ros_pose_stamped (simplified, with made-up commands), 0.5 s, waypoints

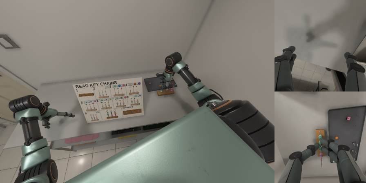R 443 -426 923, 0 0 -100, 96 -29 0, 2, tips 0 -10 145, 12 9 147, -12 9 147. L 522 340 876, 0 0 -100, 0 -100 0, 126, tips 0 75 145, 12 -74 147, -12 -74 147. Base. Camera 119 -33 1486, 52 -26 -81, -44 -90 0
right_pose: {position: {x: 0.4430, y: -0.4260, z: 0.9234}, orientation: {x: -0.804, y: -0.595, z: -0.001, w: 0.001}}
right_gripper: {position: 0.0023}
right_thumb: {thumb_x: 0.0000, thumb_y: -0.0103, thumb_z: 0.1454}
right_index: {index_x: 0.0115, index_y: 0.0091, index_z: 0.1472}
right_middle: {middle_x: -0.0115, middle_y: 0.0091, middle_z: 0.1469}
left_pose: {position: {x: 0.5220, y: 0.3397, z: 0.8759}, orientation: {x: -1.000, y: 0.000, z: 0.001, w: 0.001}}
left_gripper: {position: 0.1261}
left_thumb: {thumb_x: 0.0000, thumb_y: 0.0751, thumb_z: 0.1454}
left_index: {index_x: 0.0115, index_y: -0.0741, index_z: 0.1465}
left_middle: {middle_x: -0.0115, middle_y: -0.0741, middle_z: 0.1465}
base: {forward: 0.0000, left: 0.0000, turn_left: 0.000}

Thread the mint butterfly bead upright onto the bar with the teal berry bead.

right_pose: {position: {x: 0.4423, y: -0.4254, z: 0.9203}, orientation: {x: -0.804, y: -0.595, z: -0.002, w: 0.001}}
right_gripper: {position: 0.0000}
right_thumb: {thumb_x: 0.0000, thumb_y: -0.0045, thumb_z: 0.1432}
right_index: {index_x: 0.0115, index_y: 0.0053, index_z: 0.1452}
right_middle: {middle_x: -0.0115, middle_y: 0.0047, middle_z: 0.1454}
left_pose: {position: {x: 0.5218, y: 0.3398, z: 0.8761}, orientation: {x: -1.000, y: 0.000, z: 0.001, w: 0.000}}
